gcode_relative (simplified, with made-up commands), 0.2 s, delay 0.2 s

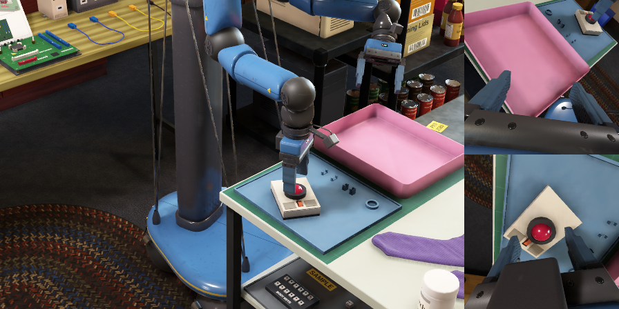R 404 -377 77, 3 0 -100, -11 99 0, 72. L 432 60 133, 24 -74 -62, -91 -41 13, 94. Base. Camera 1014 -1709 1093, -42 72 -55, 86 51 0

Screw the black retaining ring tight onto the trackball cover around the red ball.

T1 G91 G1 X-11.8 Y6.6 Z12.8 A-3.4 B-6.3 C0.2 S72.4
